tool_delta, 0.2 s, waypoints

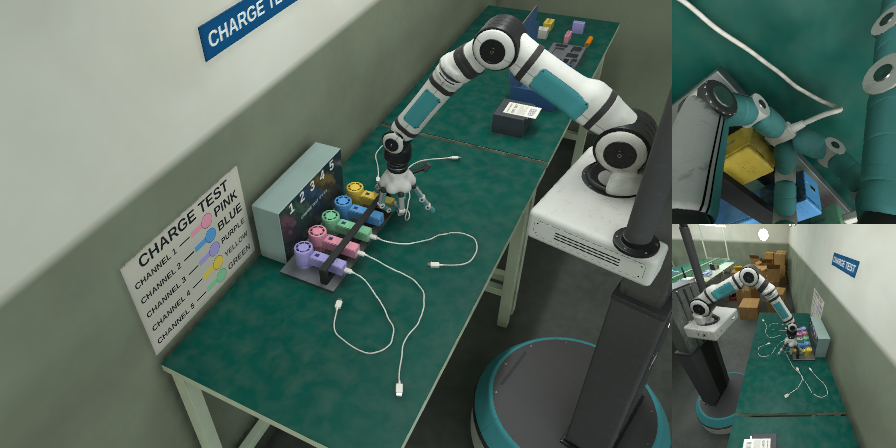R 103 1180 1426, -1 100 0, -48 0 -88, 11, tips 0 -12 132, 97 -32 142, 9 11 132, -7 11 132, -89 -30 145. Base. Camera 1218, -5 65 76, 100 7 0

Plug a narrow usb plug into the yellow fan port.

R492500496500499500489t500511491i502499498m494491492r501489492l500500500 B500500500
